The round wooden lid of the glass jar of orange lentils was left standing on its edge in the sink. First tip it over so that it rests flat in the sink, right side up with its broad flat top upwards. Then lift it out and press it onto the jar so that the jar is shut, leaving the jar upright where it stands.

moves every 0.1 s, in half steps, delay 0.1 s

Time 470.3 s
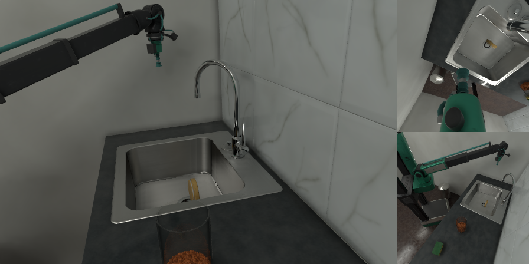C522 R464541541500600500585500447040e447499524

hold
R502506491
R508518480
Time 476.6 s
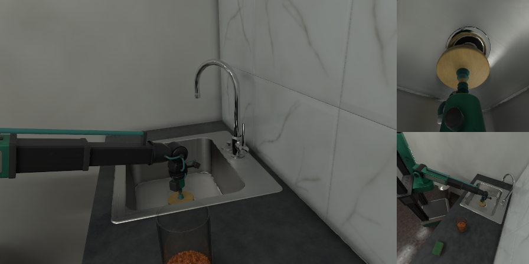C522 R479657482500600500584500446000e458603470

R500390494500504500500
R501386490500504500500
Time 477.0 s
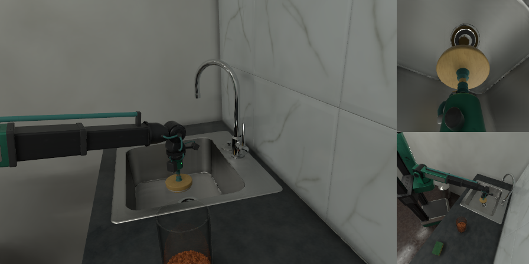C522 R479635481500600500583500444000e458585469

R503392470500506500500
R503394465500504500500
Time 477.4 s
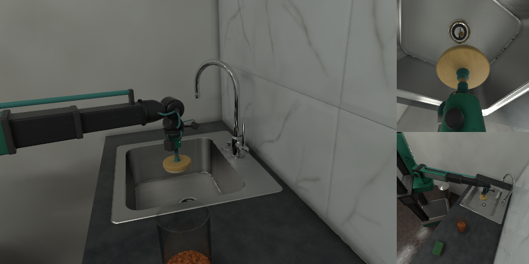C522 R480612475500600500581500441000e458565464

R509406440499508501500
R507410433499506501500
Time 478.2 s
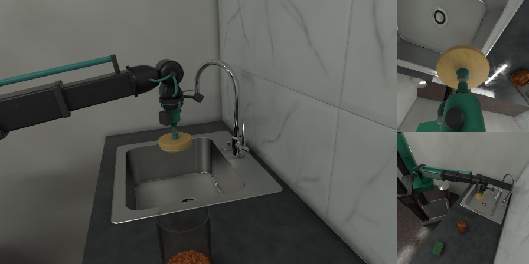C522 R484579443500600501575500434000e460536437

R513462392499506499500
R513466392499506501500
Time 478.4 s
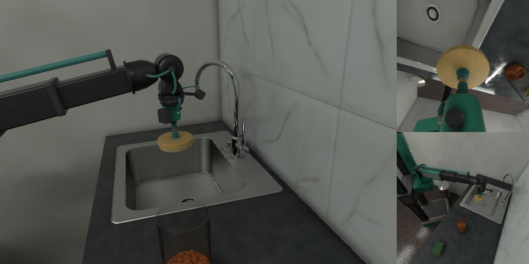C522 R485575432501600500573500432000e461531428

R514474390499506501500
R514478390500506500500
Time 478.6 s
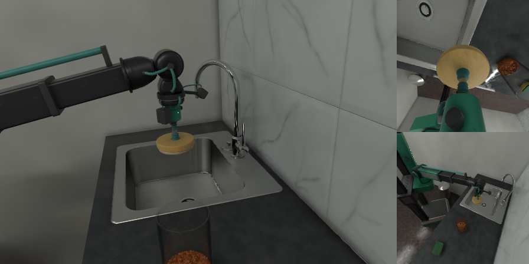C522 R486572421500600500572500431000e462528418

R513484389500504500500
R513488389499504499500
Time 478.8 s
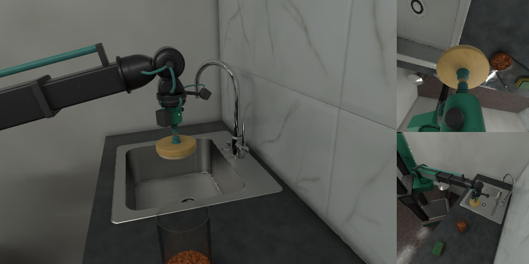C522 R488570409500600501571501429000e463526408

R513494398499504499500
R511496415500504500500
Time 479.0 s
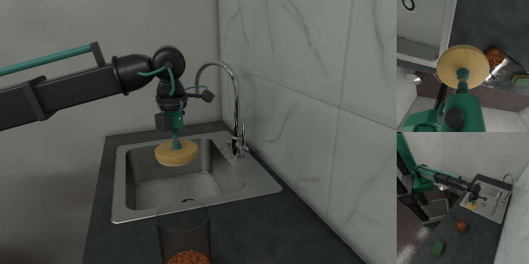C522 R489569398500600500570500428000e464525398

R507498439499504501500
R506498462
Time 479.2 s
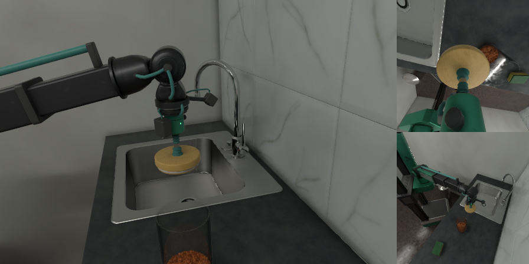C522 R490568390500600501569500427000e465525390

R504500481
R502500491
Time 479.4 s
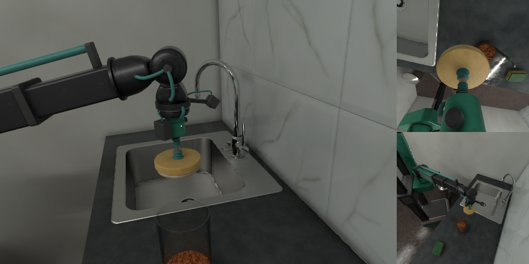C522 R491568387500600500568500427000e466525387

R501500496
R500500497
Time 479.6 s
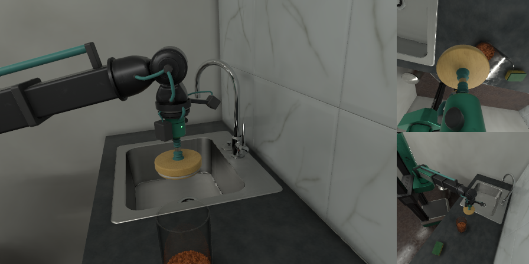C522 R491568386500600500568500427000e466525386

hold
hold
hold
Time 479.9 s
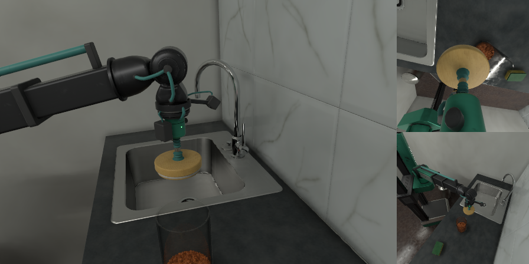C522 R491568386500600500568500427000e466525385

R501500482
R503500459
R506498429
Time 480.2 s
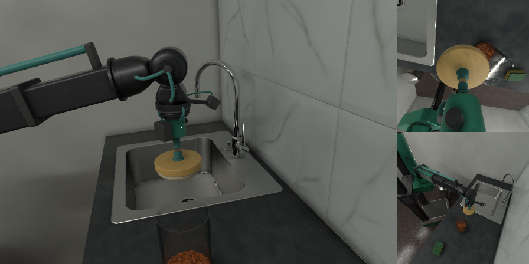C522 R491568385500600500568500427000e466525384

R511500409
R510504401500502500500
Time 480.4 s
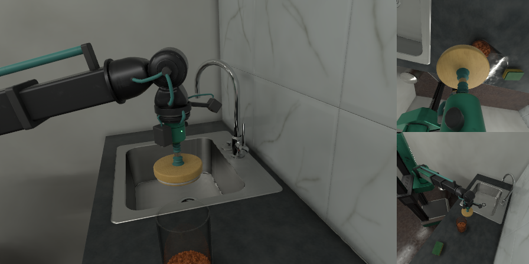C522 R491568378500600500568500427000e467525379

R509510408
R506524437
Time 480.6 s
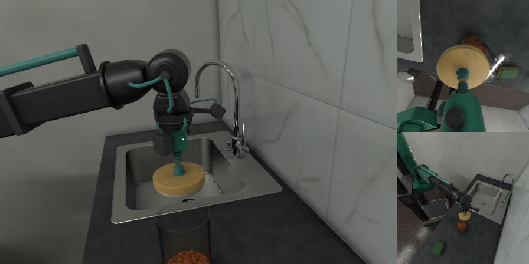C522 R492569368500600500568500426000e468525369

R502536469
R501538490
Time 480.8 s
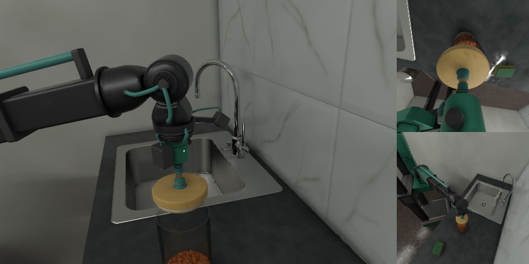C522 R493571360500600500568500426000e469527363

R500530497
R500526500
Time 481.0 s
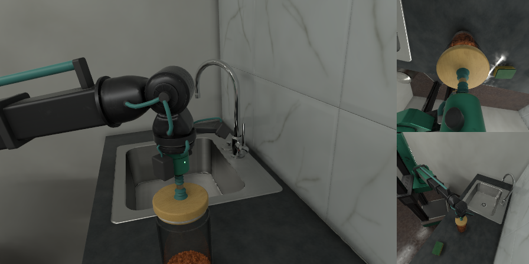C522 R493574359500600500568500426000e469530362

R499522501
R501520501
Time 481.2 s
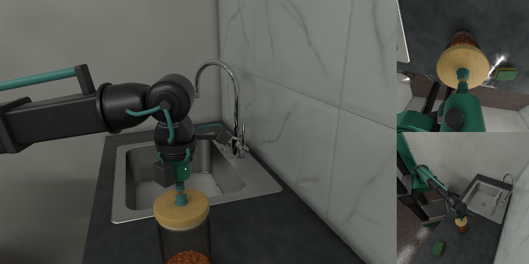C522 R493578359500600500568500426000e469533362

R500520500
R500526500
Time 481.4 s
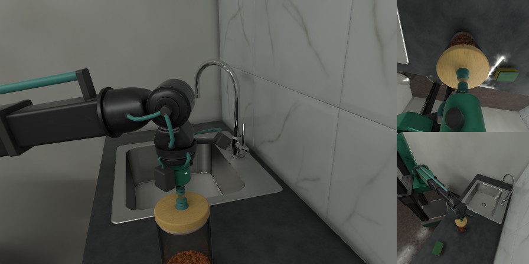C522 R493579359500600500568500426000e469534362

R500530500
R497526500
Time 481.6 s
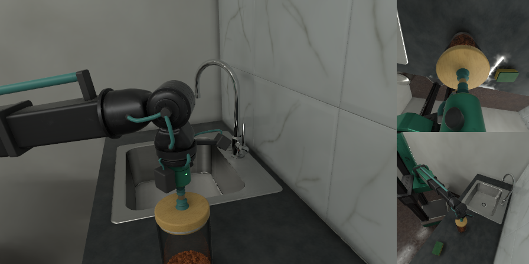C522 R493580359500600500568500426000e469535362

hold
hold
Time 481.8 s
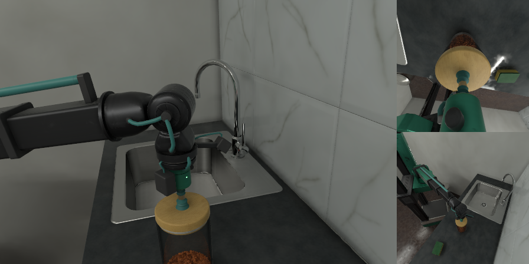C522 R493581359500600500568500426000e469536362

hold
R499510501
R499504501
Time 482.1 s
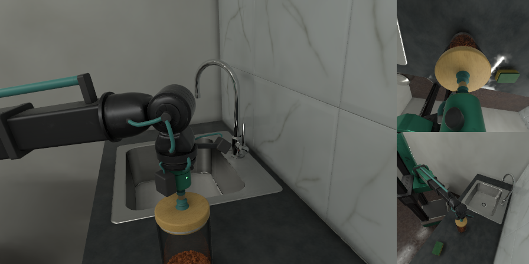C522 R493581359500600500568500426000e469536362

R497496500
R499492499
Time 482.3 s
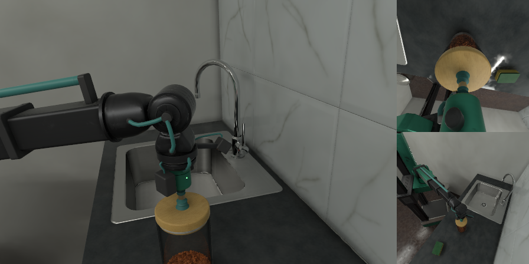C522 R493581359500600500568500426000e469536362

R500490500
hold
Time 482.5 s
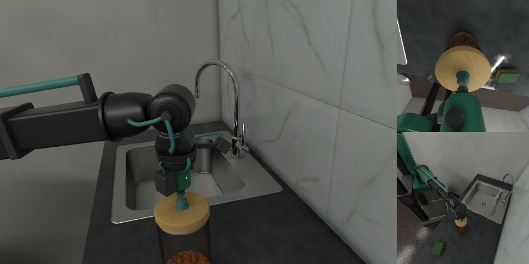C522 R493581359500600500568500426000e468536362

hold
hold
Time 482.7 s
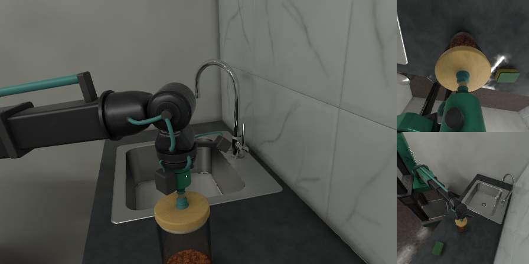C522 R493581359500600500568500426000e469535362

R499500499
R499506499500500500530
hold
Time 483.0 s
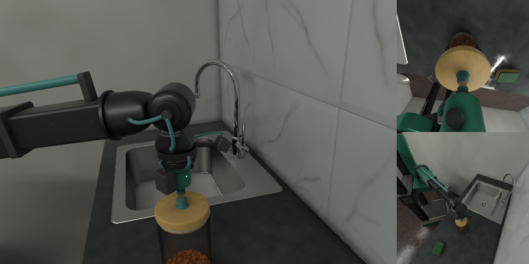C522 R493581359500600500568500426000e469535362

hold
R499502501
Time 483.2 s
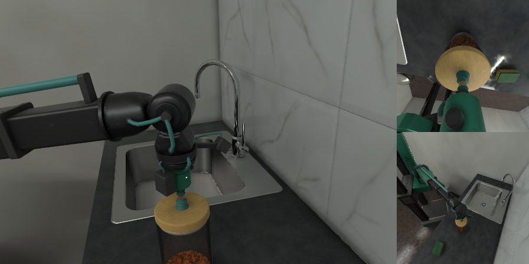C522 R493581359500600500568500426000e469536362

hold
hold
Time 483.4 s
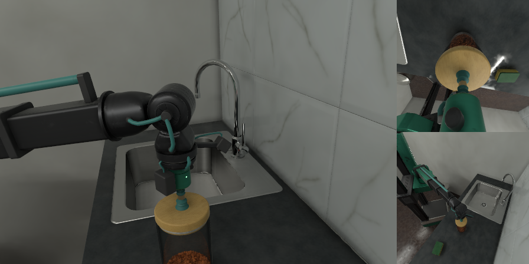C522 R493581359500600500568500426040e468536362

hold
R500500500
R500494500
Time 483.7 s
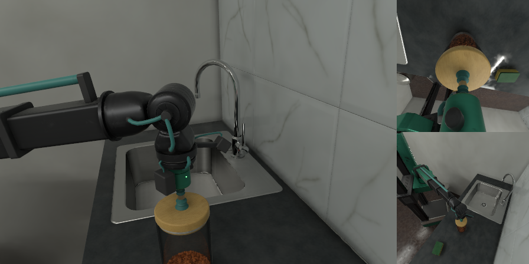C522 R493581359500600500568500426040e468536362

R500482500
R500468500
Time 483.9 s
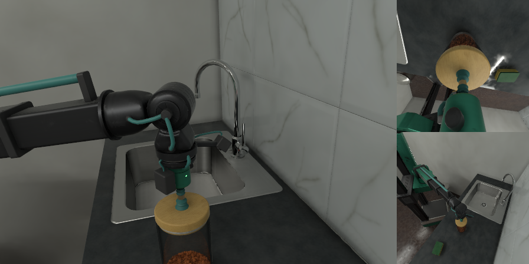C522 R493580359500600500568500426040e469535362

R500438500
R500416500
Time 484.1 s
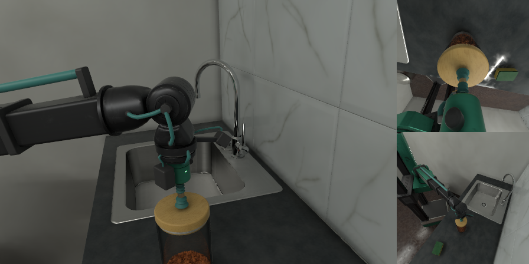C522 R493577359500600500568500426040e469532362

R500406500
R500412500
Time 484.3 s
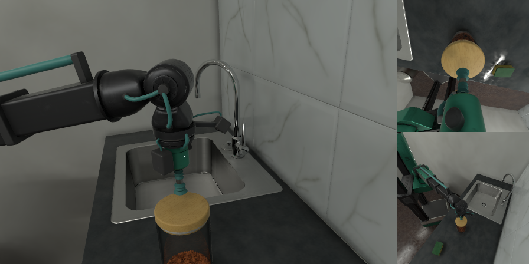C522 R493569359500600500568500426040e469525362

R500436500
R500460500
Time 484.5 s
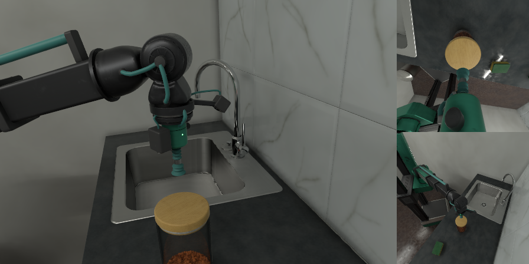C522 R493559359500600500568500426040e469517362

R499480501
R501492501
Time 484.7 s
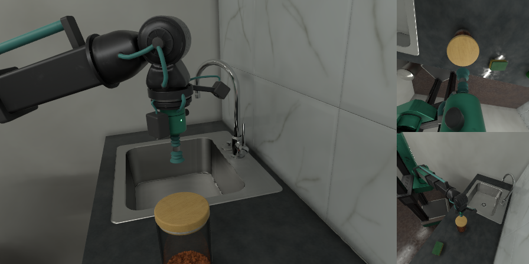C522 R493555359500600500568500426040e469513362

hold
R500500500
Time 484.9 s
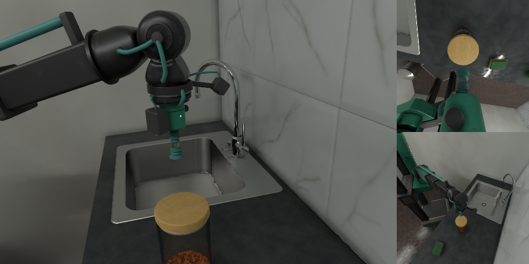C522 R493554359500600500568500426040e469512362

hold
hold
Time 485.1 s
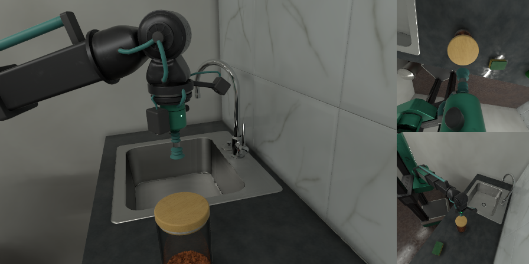C522 R493554359500600500568500426040e469512362

hold
hold
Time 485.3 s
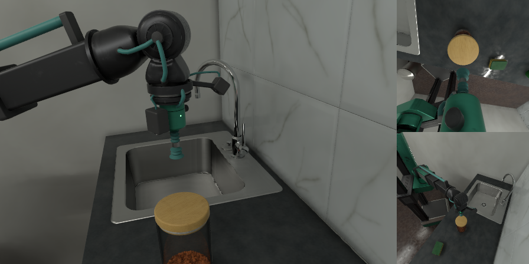C522 R493554359500600500568500426040e469512362

hold
hold
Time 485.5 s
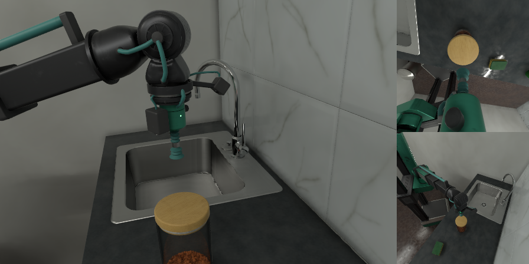C522 R493554359500600500568500426040e469512362

hold
hold
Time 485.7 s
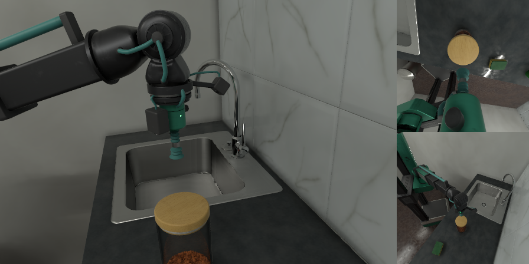C522 R493554359500600500568500426040e469512362

hold
hold
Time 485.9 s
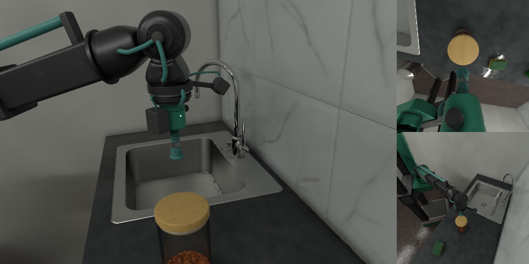C522 R493554359500600500568500426040e469512362

done
